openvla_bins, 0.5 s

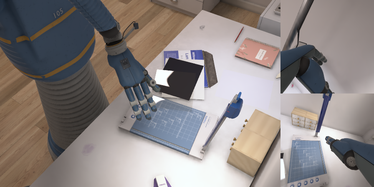R -27 -28 1351, 2 46 89, 47 78 -42, 43, tips 93 165 118, 46 225 160, 8 245 163, -30 231 155. L 337 -535 1013, 17 95 -26, -98 18 1, 154, tips 26 17 196, 37 -167 198, 7 -168 200, -22 -169 194. Camera 1275, -6 -63 -77

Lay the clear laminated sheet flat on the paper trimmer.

142 93 210 107 75 142 71 128 128 128 128 128 128 128 128 128 128 128 128 128 128 128 128 128 128 255 128 128 128 128 128 128 128 128 128 128 128 128
